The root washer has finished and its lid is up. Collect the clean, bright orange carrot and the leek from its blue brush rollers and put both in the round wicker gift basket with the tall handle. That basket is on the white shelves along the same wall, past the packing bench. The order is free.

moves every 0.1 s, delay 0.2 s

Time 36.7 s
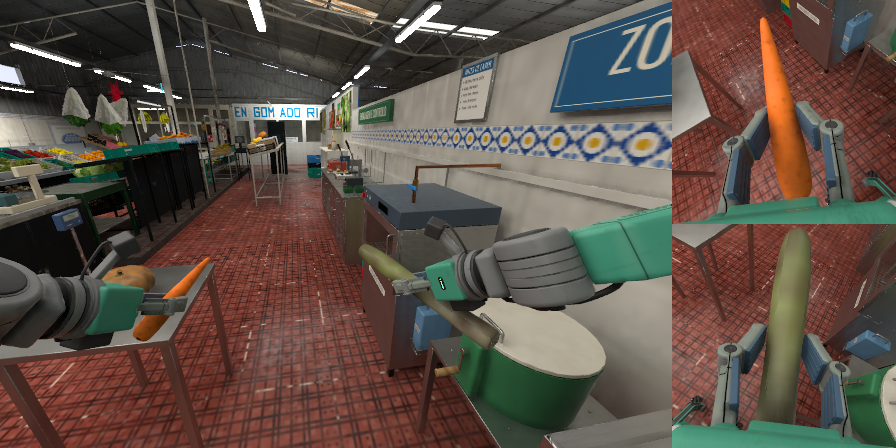C520 R534565349458557571586500550036e630501284 L431565335519557580597500476023e381476242 E492520

B549501500
B551501500
B553501500
B557501500
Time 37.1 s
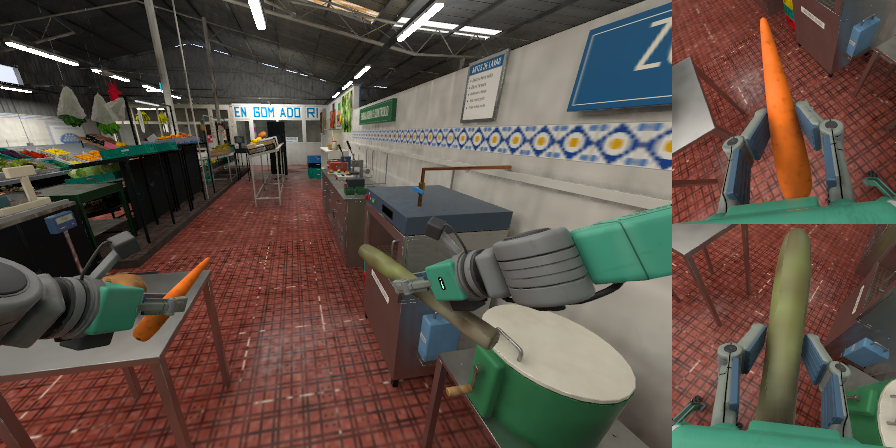C520 R534565349458557571586500550036e630501283 L431565335519557580597500476023e381476242 E492520

B559502500
B562502499
B564502499
B567501500
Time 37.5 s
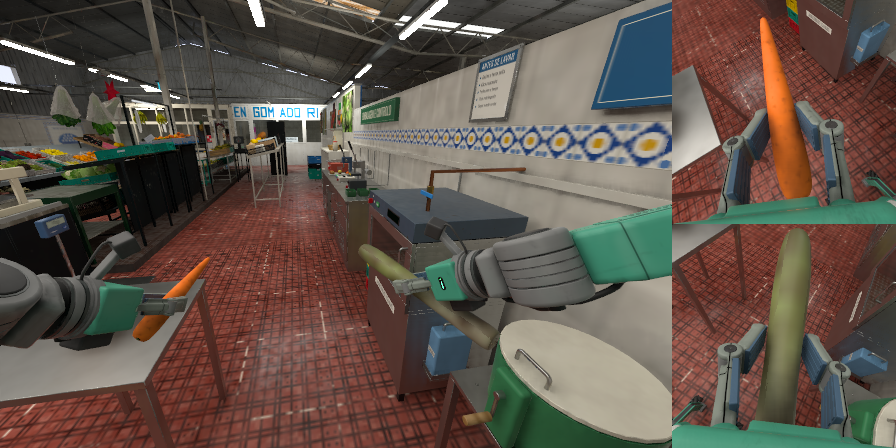C520 R534565349458557571586500550036e629501283 L431565335519557580597500476023e381476242 E492520

B568502500
B570502500
B572502500
B574501500
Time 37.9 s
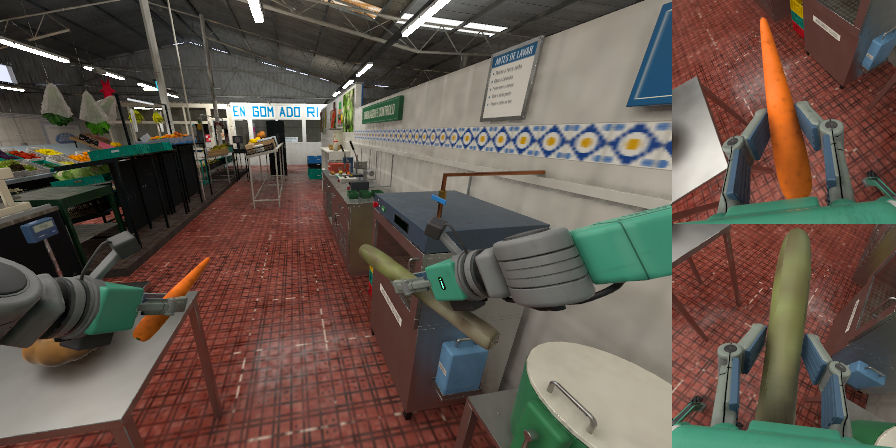C520 R534565349458557571586500550036e630501280 L431565335519557580597500476023e382476239 E492520

B576502500
B577502500
B578502500
B578502500
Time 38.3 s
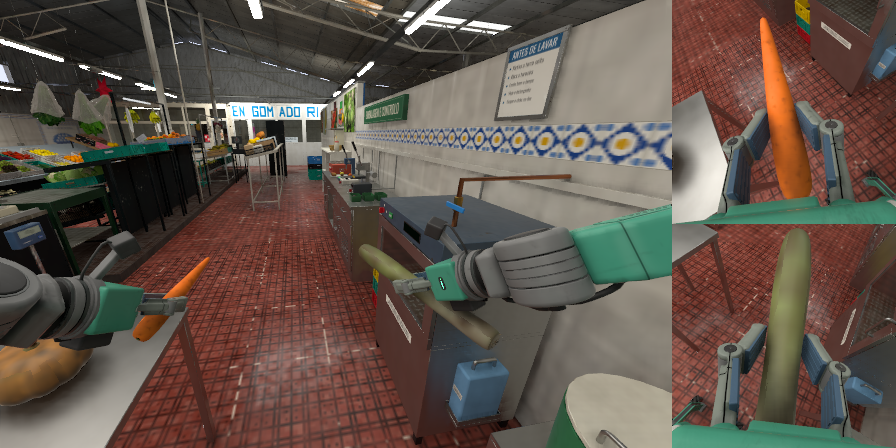C520 R534565349458557571586500550036e630501283 L431565335519557580597500476023e381476242 E492520

B580502500
B581502500
B581502500
B581502499
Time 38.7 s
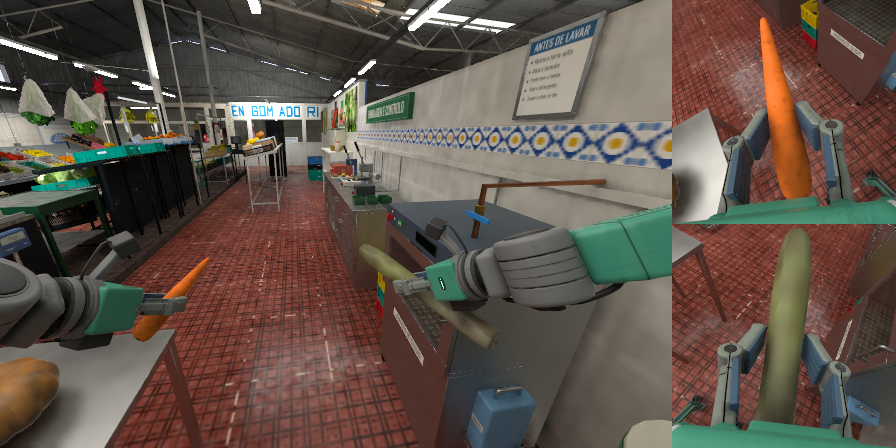C520 R534565349458557571586500550036e630501279 L431565335519557580597500476023e382476238 E492520

B582502499
B582502500
B581502500
B581502500
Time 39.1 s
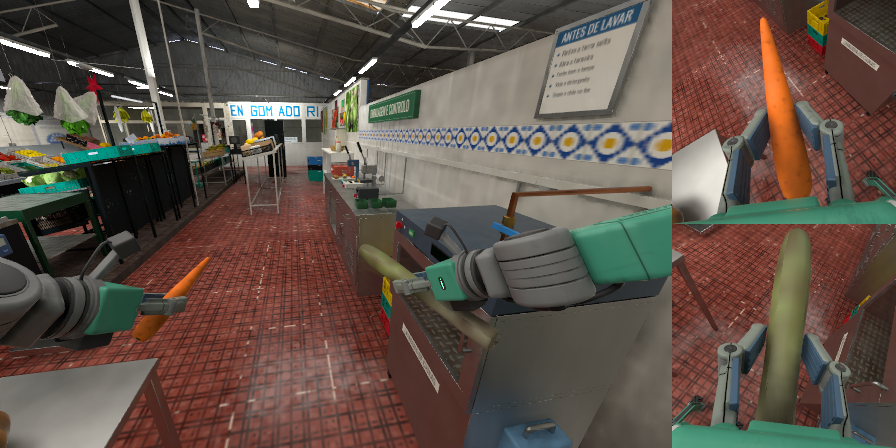C520 R534565349458557571586500550036e630501283 L431565335519557580597500476023e381476242 E492520

B581502500
B580502500
B579502500
B578502500
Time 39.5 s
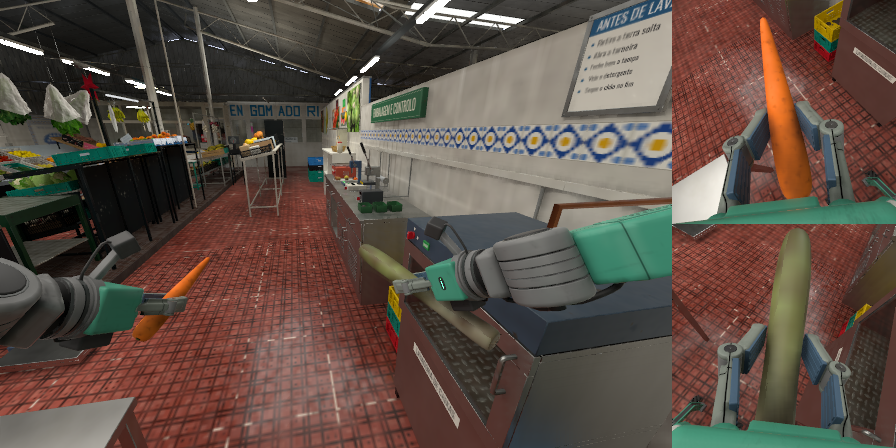C520 R534565349458557571586500550036e630501283 L431565335519557580597500476023e381476242 E492520

B578501500
B576501500
B574502500
B572502499
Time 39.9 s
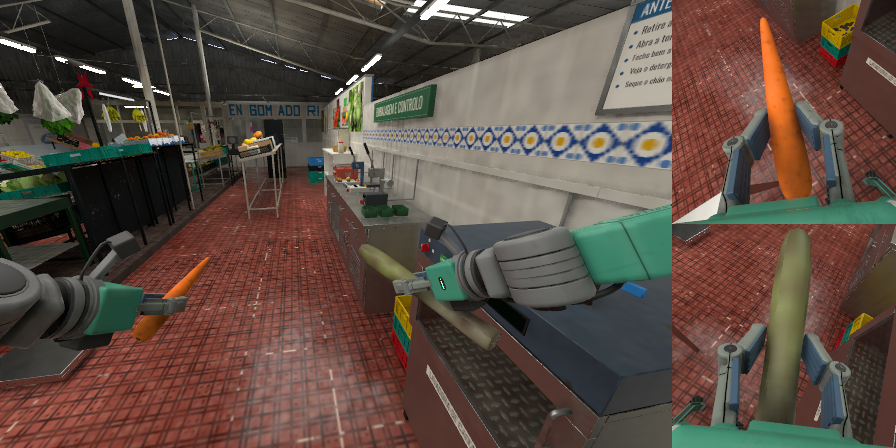C520 R534565349458557571586500550036e630501283 L431565335519557580597500476023e381476242 E492520

B571502499
B570502500
B568502500
B565501500
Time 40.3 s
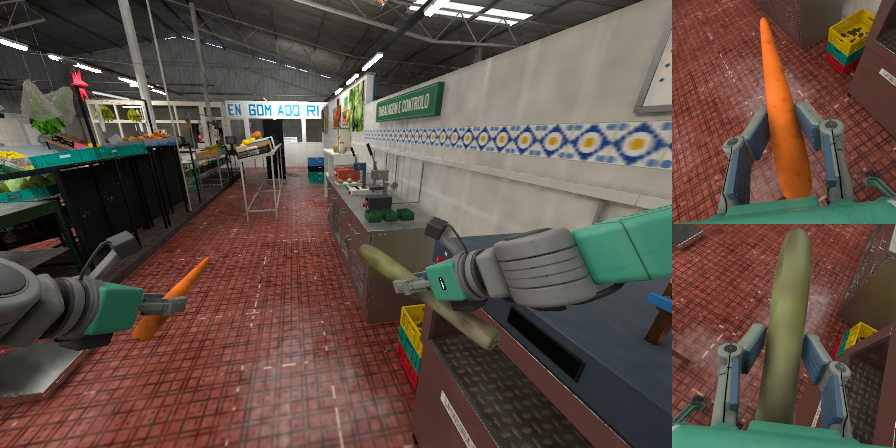C520 R534565349458557571586500550036e630501283 L431565334519557580597500476023e381476242 E492520

B563501500
B560501500
B558502500
B555502500
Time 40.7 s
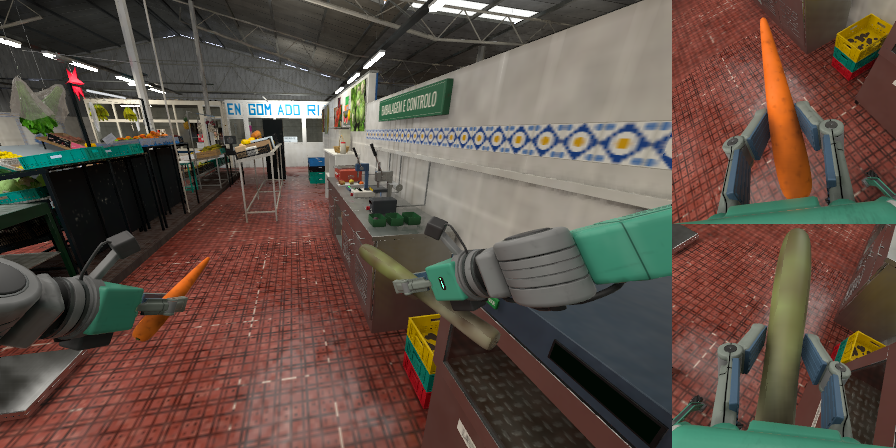C520 R534565349458557571586500550036e630501283 L431565334519557580597500476023e381476242 E492520

B552502500
B549501500
B547501500
B544501500
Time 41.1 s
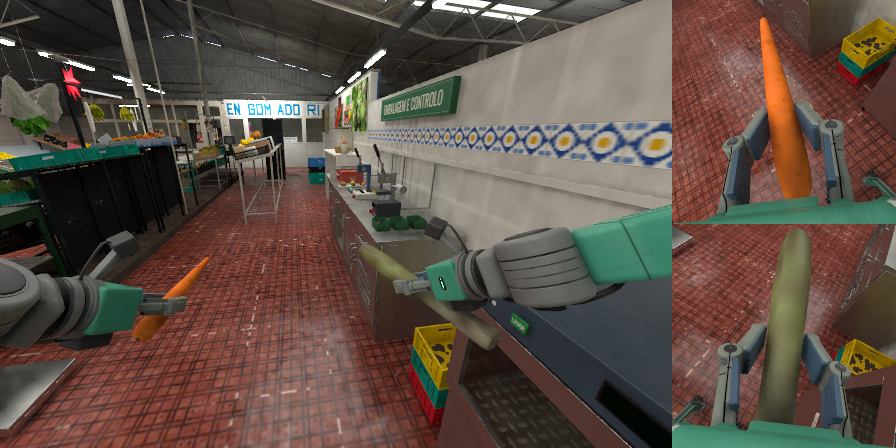C520 R534565349458557571586500550036e630501283 L431565334519557580597500476023e381476242 E492520

B540501500
B537501500
B534501500
B530500500
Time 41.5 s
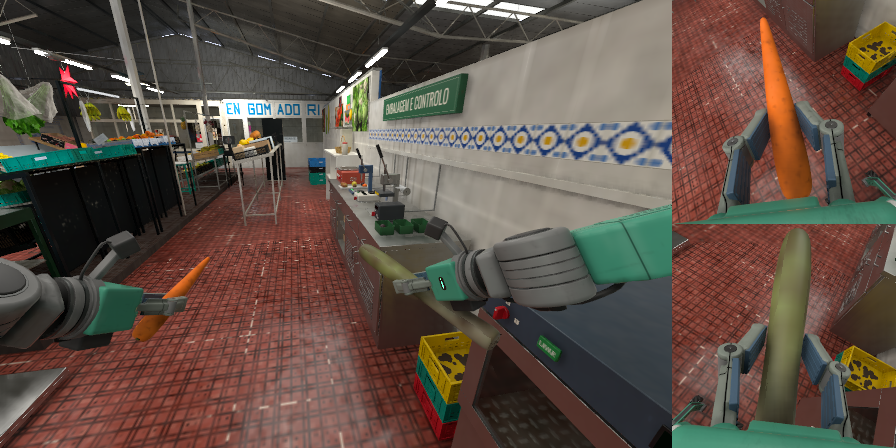C520 R534565349458557571586500550036e630501283 L431565334519557580597500476023e381476242 E492520

B526500500
B523500500
B520501500
B516501500
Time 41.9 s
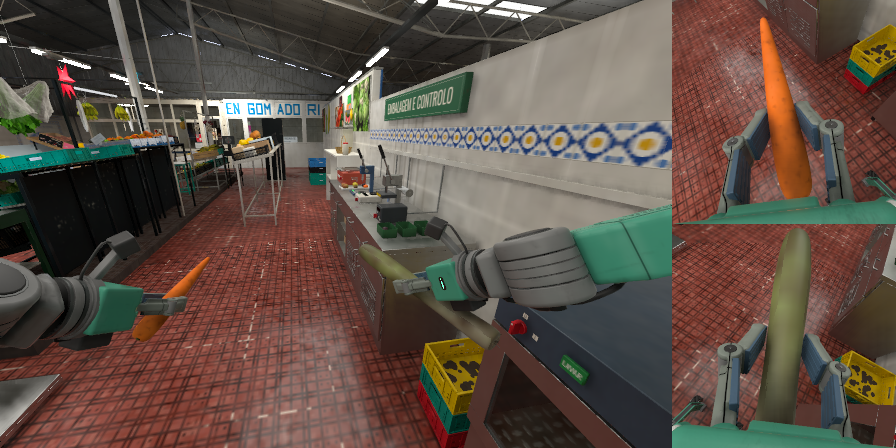C520 R534565349458557571586500550036e630501283 L431565334519557580597500476023e381476242 E492520

B513501500
B509500500
B505500500
hold
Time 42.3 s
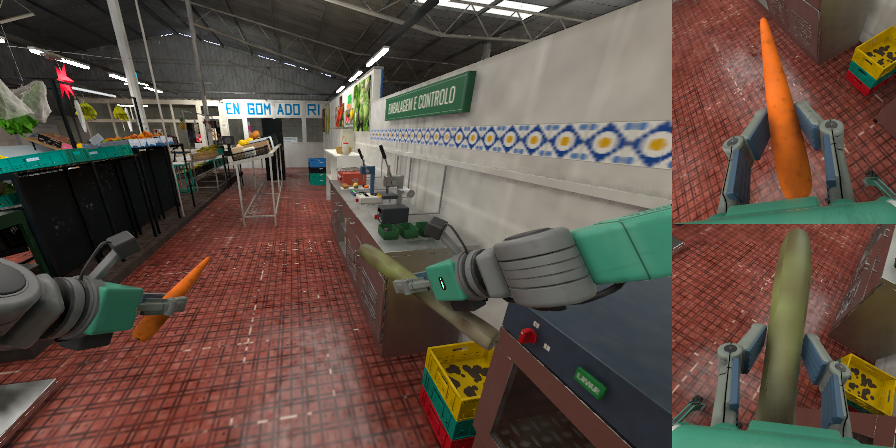C520 R534565349458557571586500550036e630501283 L431565334519557580597500476023e381476242 E492520

B503500500
B506500500
B510501500
B513502500
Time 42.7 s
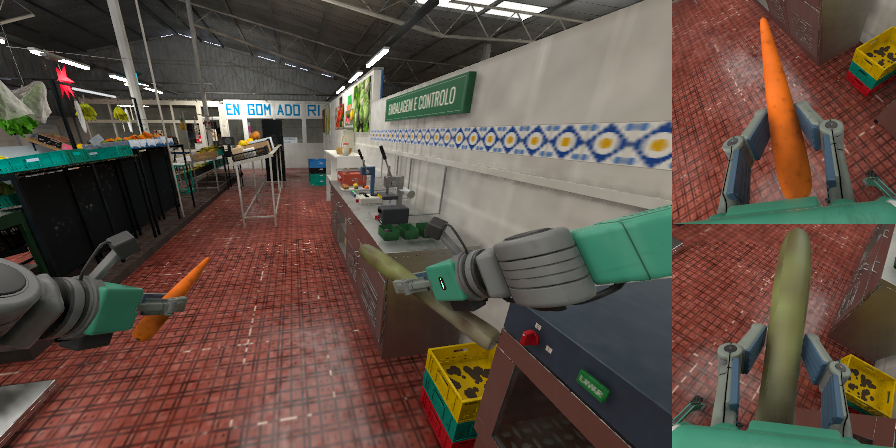C520 R534564349458556571586500550036e630501284 L431565335519557580597500476023e381476243 E492520

B517502500
B521503500
B525503500
B528503500
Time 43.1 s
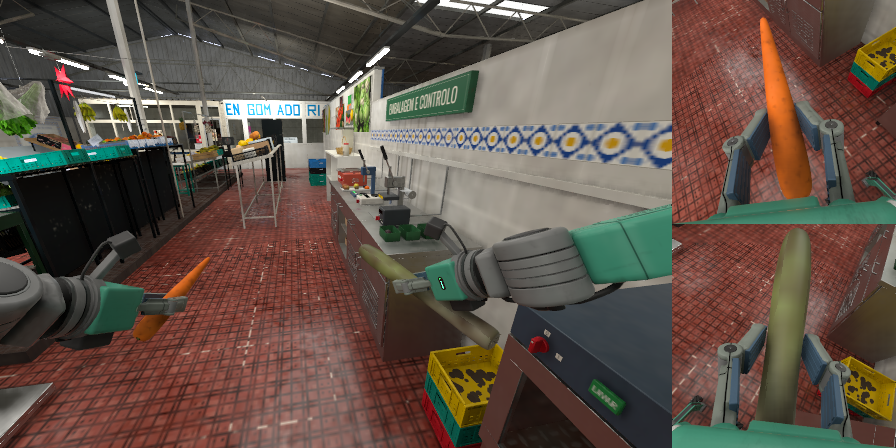C520 R534565349458557571586500550036e629501284 L431565335519557580597500476023e381476243 E492520

B531503500
B535504500
B539505500
B542505500
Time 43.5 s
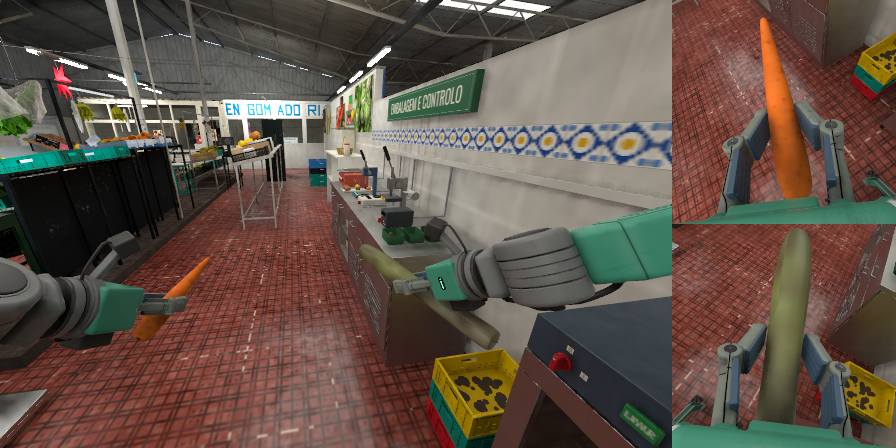C520 R534565349458557571586500550036e629501284 L431565335519557580597500476023e381476243 E492520

B545505500
B548506500
B551506500
B554506500
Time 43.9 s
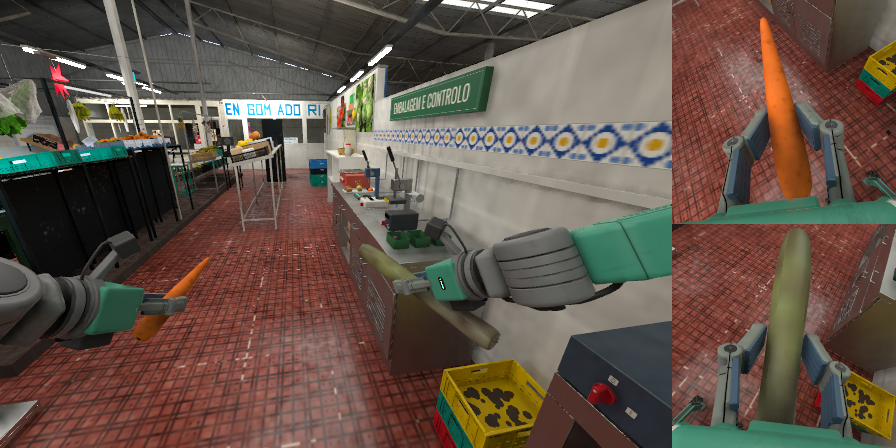C520 R534565349458557571586500550036e630501284 L431565335519557580597500476023e381476242 E492520

B556506500
B559507500
B561508500
B564508500
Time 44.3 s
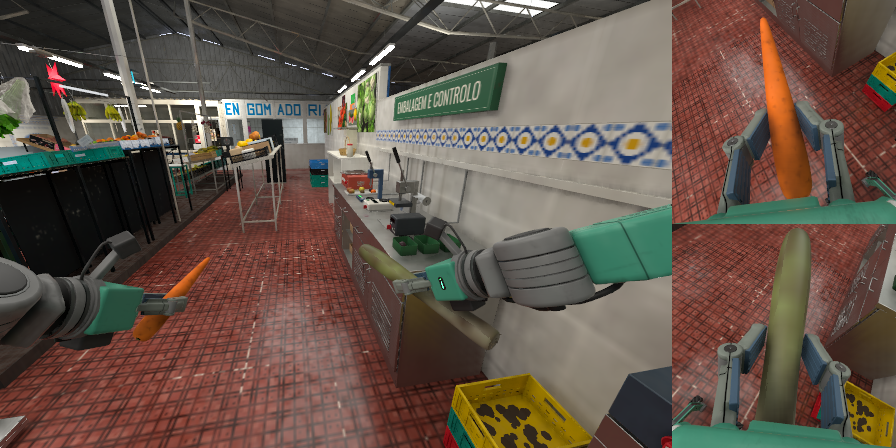C520 R534565349458557571586500550036e630501283 L431565335519557580597500476023e381476242 E492520

B566508500
B569508500
B571508500
B572508500
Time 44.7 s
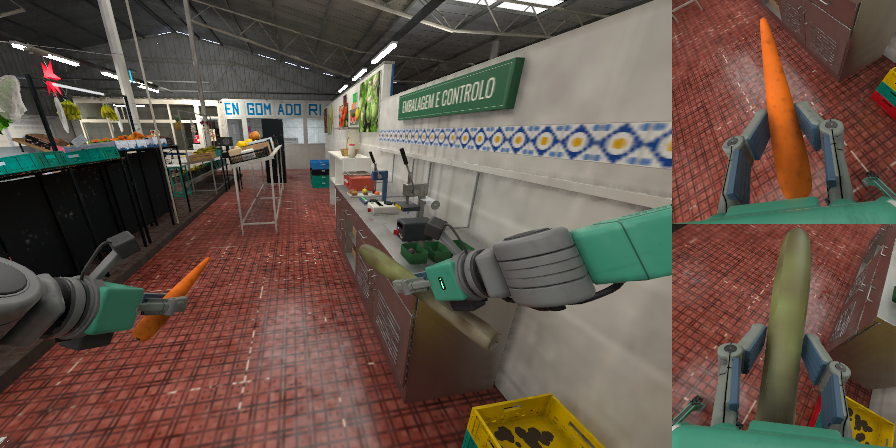C520 R534565349458557571586500550036e630501284 L431565335519557580597500476023e381476242 E492520

B574509500
B575509500
B577509500
B578509500
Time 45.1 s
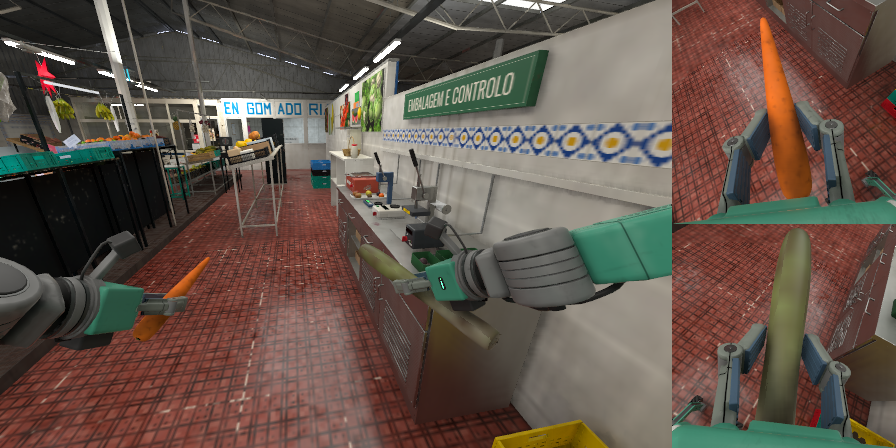C520 R534565349458557571586500550036e630501280 L431565335519557580597500476023e382476238 E492520

B579510500
B579509500
B580509500
B581509500
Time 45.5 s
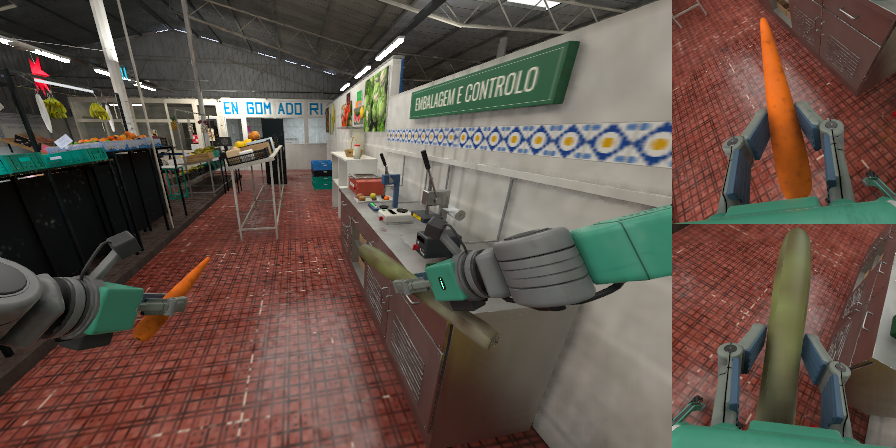C520 R534565349458557571586500550036e630501283 L431565335519557580597500476023e381476242 E492520

B581510500
B581510500
B581510500
B581509500
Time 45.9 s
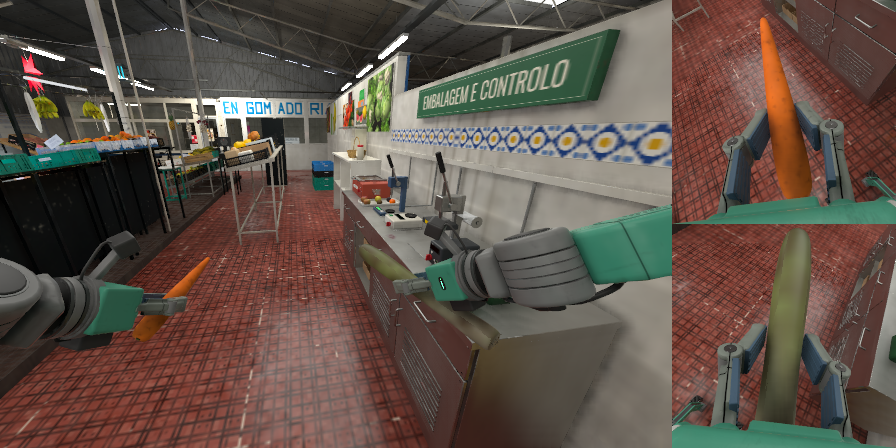C520 R534565349458557571586500550036e630501283 L431565335519557580597500476023e381476242 E492520

B580509500
B580509500
B579510500
B578510500
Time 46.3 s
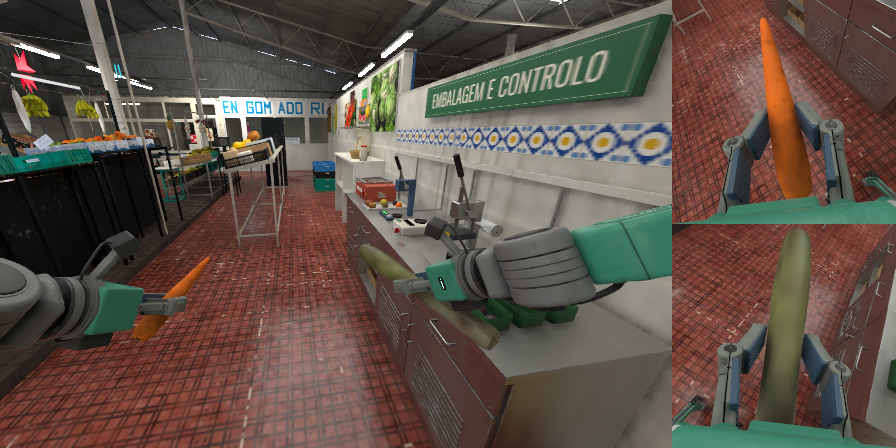C520 R534565349458557571586500550036e630501283 L431565335519557580597500476023e381476242 E492520

B577509500
B576509500
B575509500
B573509500
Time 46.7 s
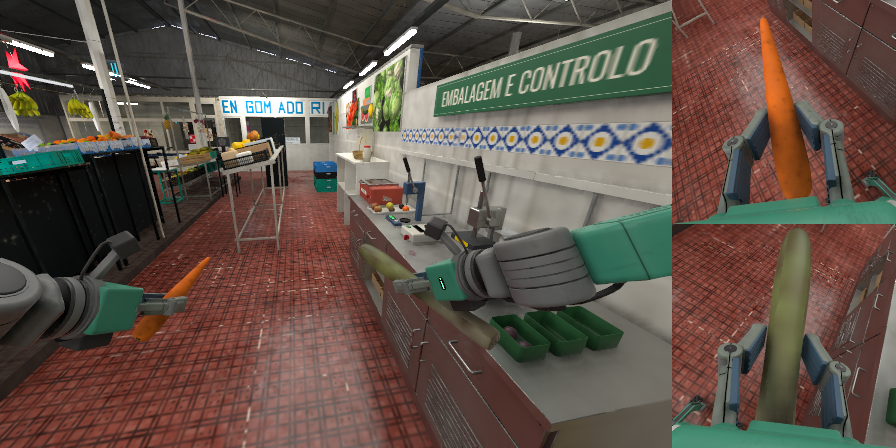C520 R534565349458557571586500550036e630501283 L431565335519557580597500476023e381476242 E492520

B571508500
B569508500
B567508500
B565508500
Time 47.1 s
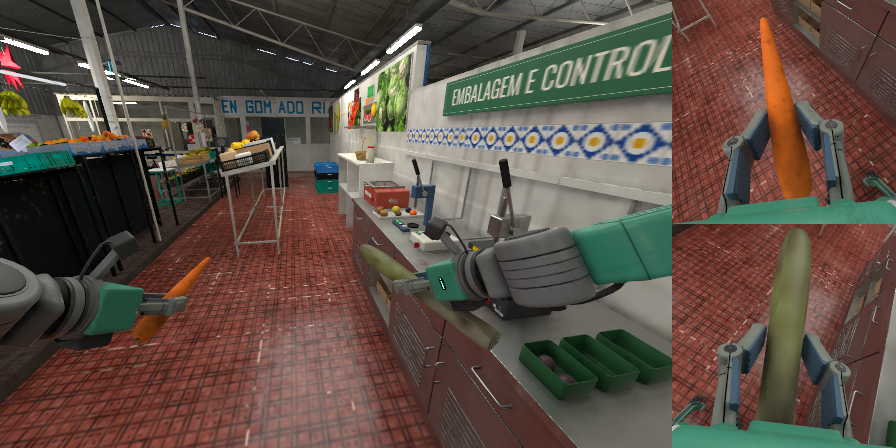C520 R534565349458557571586500550036e630501283 L431565334519557580597500476023e381476242 E492520

B563507500
B560507500
B558507501
B555507500
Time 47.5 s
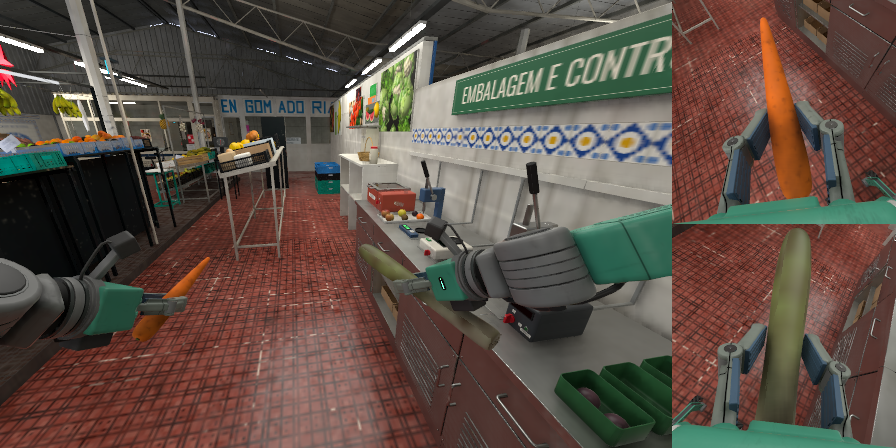C520 R534565349458557571586500550036e631501280 L431565334519557580597500476023e382476239 E492520

B552506500
B549506500
B546505500
B543505500
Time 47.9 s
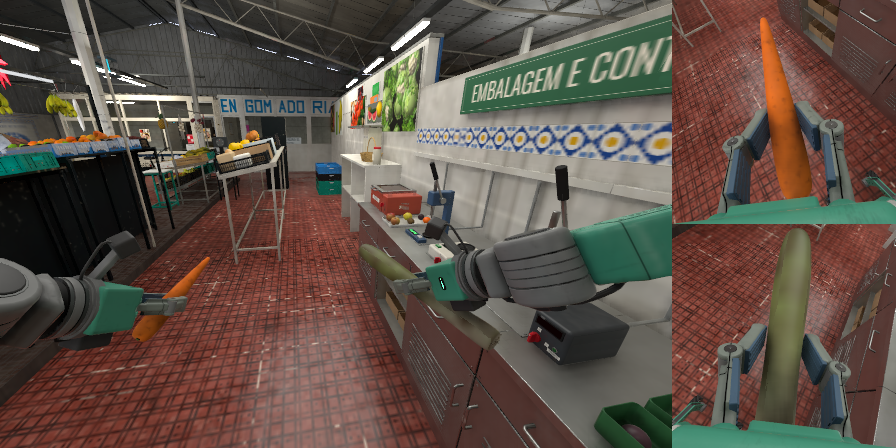C520 R534565349458557571586500550036e630501283 L431565334519557580597500476023e381476242 E492520

B540505500
B536504500
B533504500
B530503500
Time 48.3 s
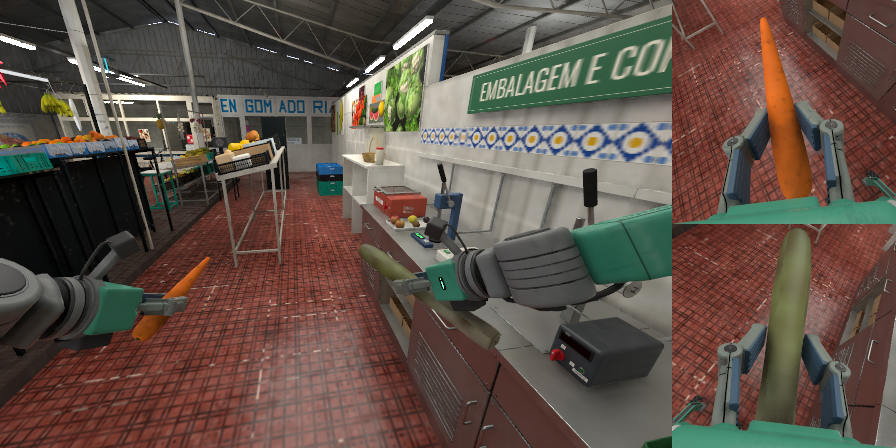C520 R534565349458557571586500550036e630501283 L431565334519557580597500476023e381476241 E492520

B526503500
B522503500
B519503500
B516502500
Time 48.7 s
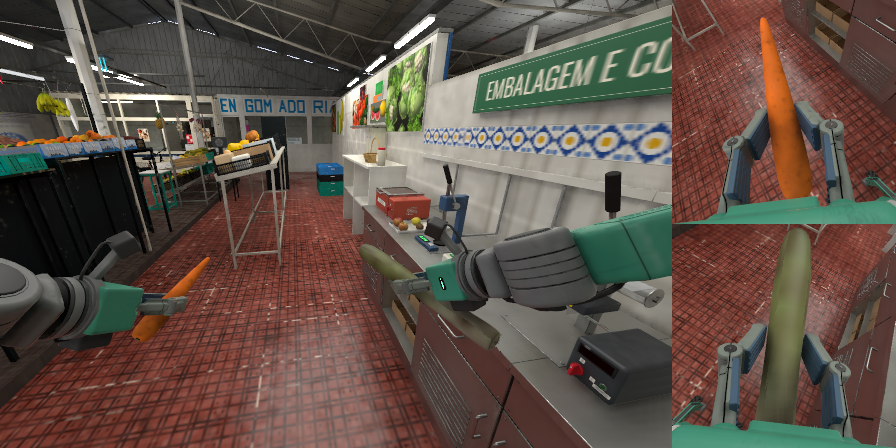C520 R534565349458557571586500550036e630501283 L431565334519557580597500476023e381476241 E492520

B512501500
B508501500
hold
B502500500
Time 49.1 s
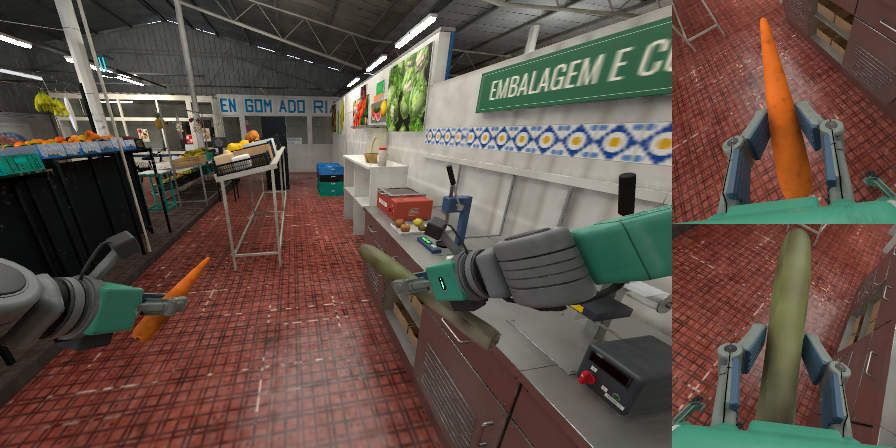C520 R534565349459557571586500550036e630501283 L431565334519557580597500476023e381476241 E492520

B504500500
B509500500
B514501500
B520501500
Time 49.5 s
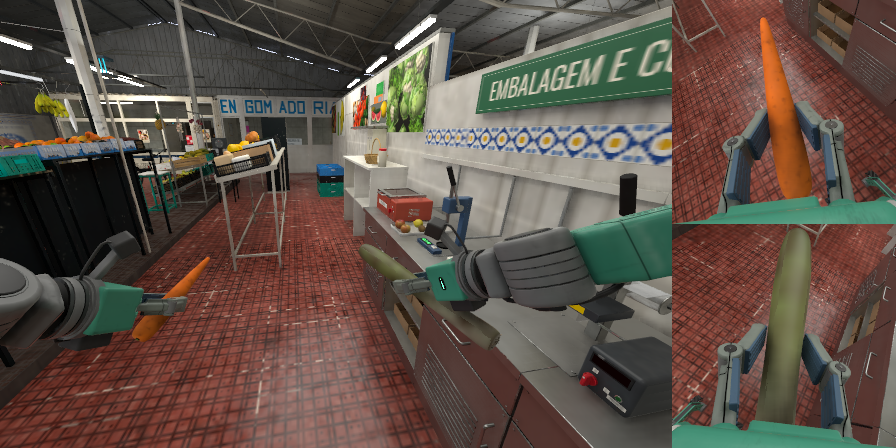C520 R534564349458556571586500550036e630501284 L431565335519557580597500476023e381476243 E492520

B525501500
B529501500
B534502500
B539502500
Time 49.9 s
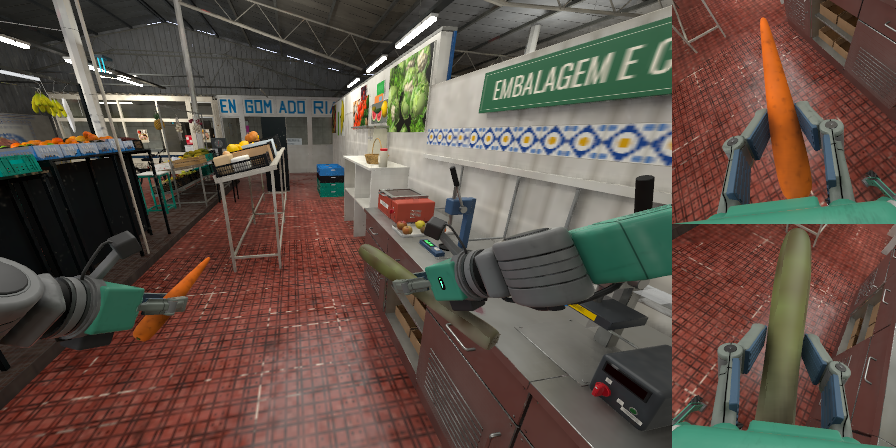C520 R534565349458557571586500550036e630501284 L431565335519557580597500476023e381476243 E492520

B543502500
B547502500
B551503500
B555503500
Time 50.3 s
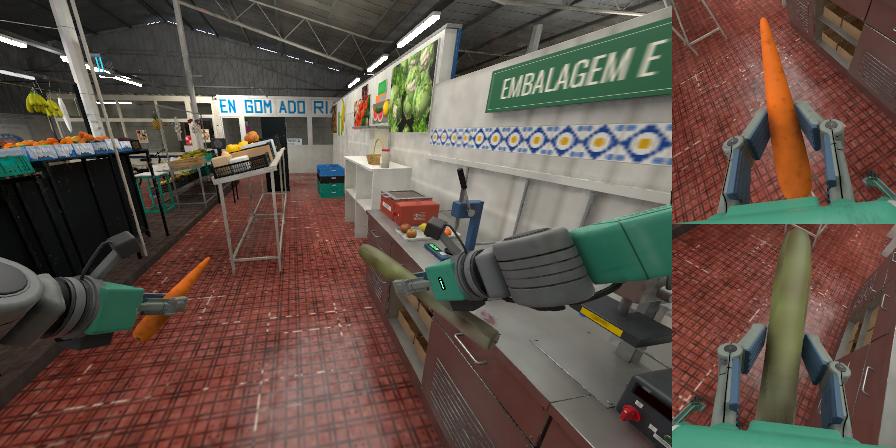C520 R534565349458557571586500550036e630501284 L431565335519557580597500476023e381476243 E492520

B558503500
B561503501
B564503501
B568503500
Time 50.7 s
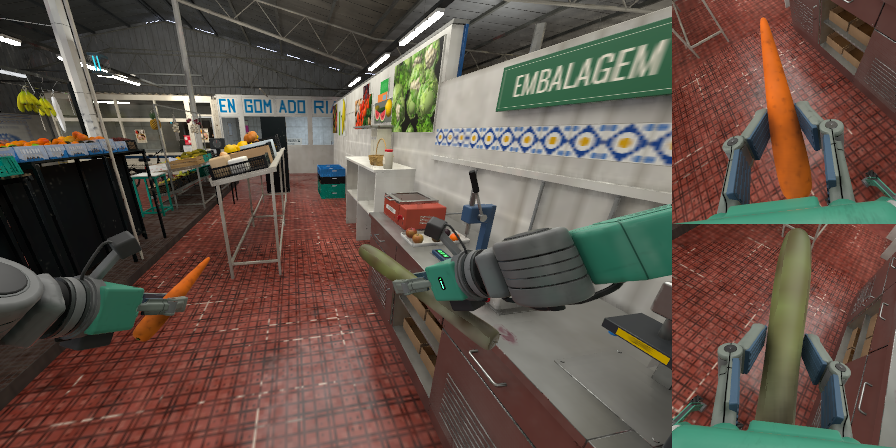C520 R534565349458557571586500550036e630501284 L431565335519557580597500476023e381476242 E492520

B571503500
B573503500
B574504500
B576504500
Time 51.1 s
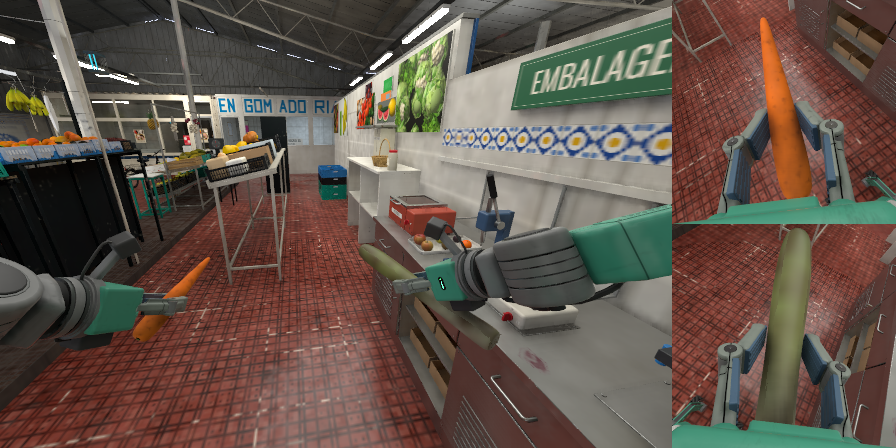C520 R534565349458557571586500550036e630501283 L431565335519557580597500476023e381476242 E492520

B578504500
B579503500
B579504500
B580504500
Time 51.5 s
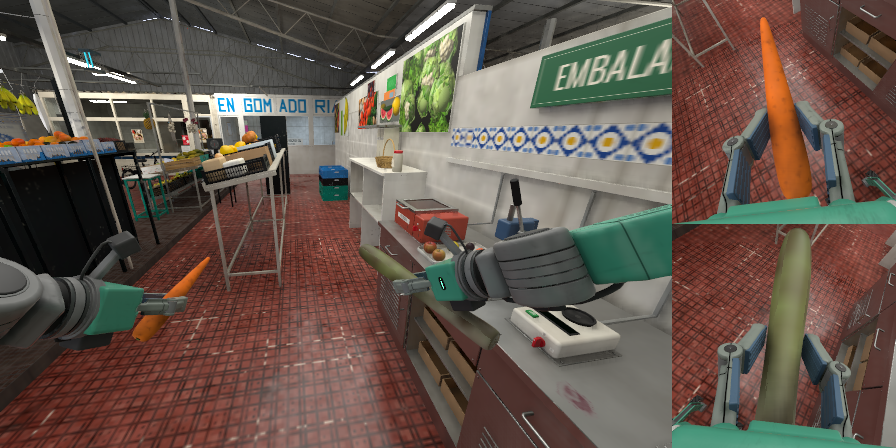C520 R534565349458557571586500550036e630501283 L431565335519557580597500476023e381476242 E492520

B580504500
B580504500
B579504500
B579504500
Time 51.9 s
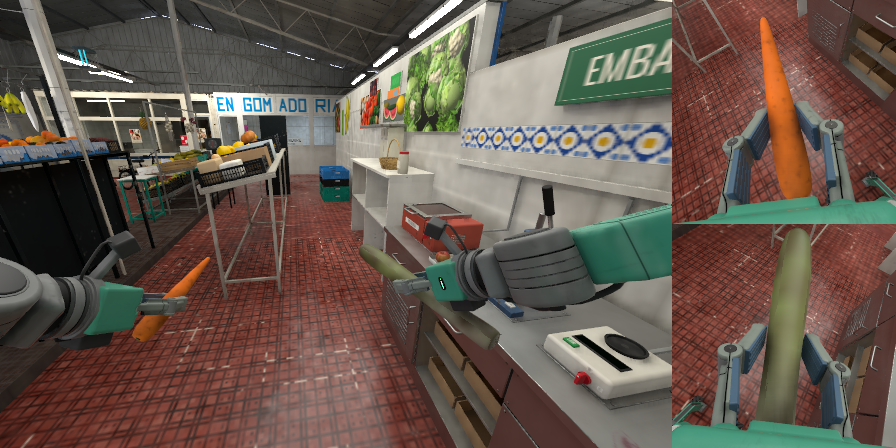C520 R534565349458557571586500550036e631501279 L431565335519557580597500476023e382476238 E492520

B577503501
B576504501
B574504500
B573504500
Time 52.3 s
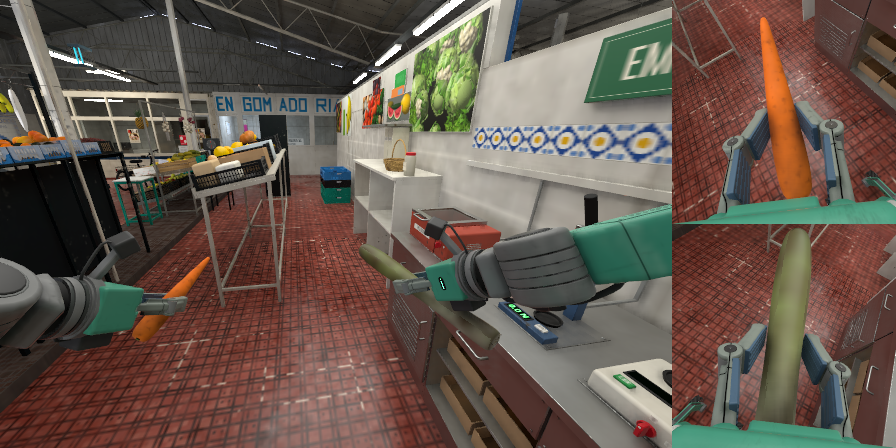C520 R534565349458557571586500550036e630501283 L431565334519557580597500476023e381476242 E492520

B570503500
B567503500
B564503500
B562503500
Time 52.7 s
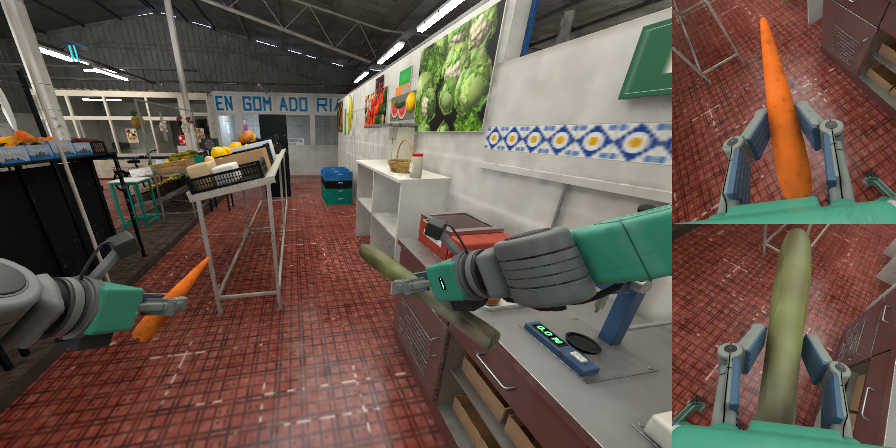C520 R534565349458557571586500550036e630501283 L431565334519557580597500476023e381476241 E492520

B558503500
B555502500
B551502500
B547502500
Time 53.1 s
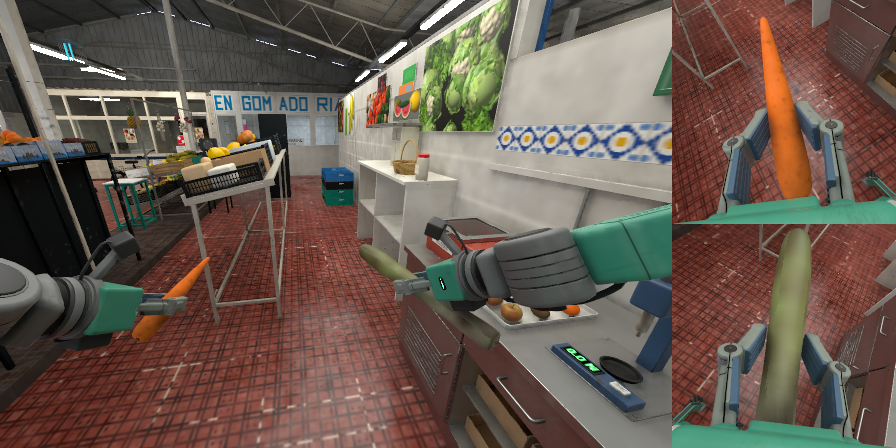C520 R534565349458557571586500550036e630501283 L431565334519557580597500476023e381476241 E492520

B542502500
B538502500
B534502500
B529502500
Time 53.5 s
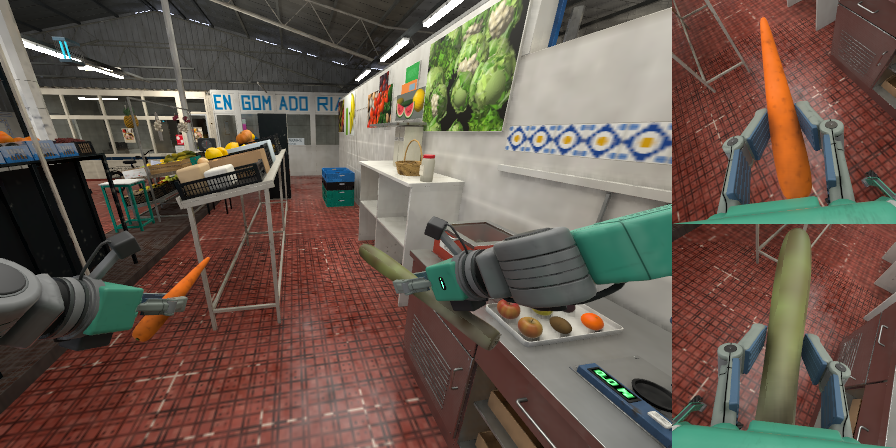C520 R534565349458557571586500550036e630501283 L431565334519557580597500476023e381476241 E492520

B524501500
B519501500
B515500500
B510500500
